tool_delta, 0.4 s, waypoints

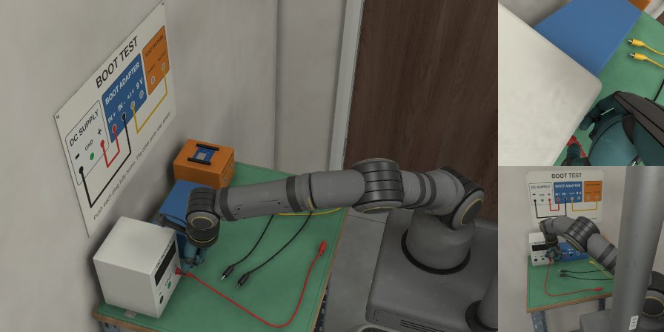R -140 1018 791, -35 85 -40, 28 50 82, 12, tips 14 22 90, 14 57 92, 5 37 61. Base. Camera 1061, -1 67 74, 100 1 0

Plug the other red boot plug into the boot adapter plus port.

R438535450477518538501t500500500i500499500m500500500
